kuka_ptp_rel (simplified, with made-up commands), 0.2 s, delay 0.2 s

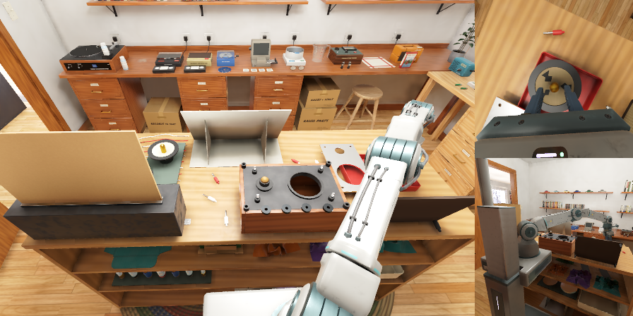R joints 36 71 -17 34 12 60 17, 624 -526 110, 15 -25 -96, -87 -49 -1, 41. Torso joints 602. Base. Head -3 45. Camera -12 146 737, 71 -4 -70, -5 -100 0

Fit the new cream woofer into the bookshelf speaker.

PTP_REL {A1 -4.61, A2 -8.03, A3 0.38, A4 14.35, A5 -1.08, A6 -7.14, A7 -1.78}
